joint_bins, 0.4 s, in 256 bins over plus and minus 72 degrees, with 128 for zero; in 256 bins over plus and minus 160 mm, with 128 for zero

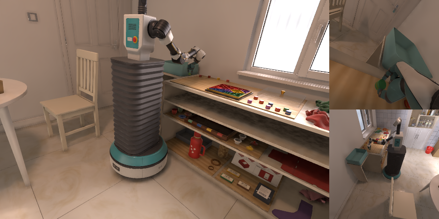R joints 48 -2 60 34 -91 -65, 613 -103 876, 1 2 -100, 31 95 2, 13, tips 15 27 124, 15 68 125, 6 44 69, -10 40 61, -21 39 55. Torso joints 360. Base. Camera -976 -1030 1215, 73 56 -40, 63 -77 7

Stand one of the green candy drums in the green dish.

111 149 159 142 124 146 0 128 128 128 128 128 128 128 128 126 128 129 125 128 128 127 128 128 128 128
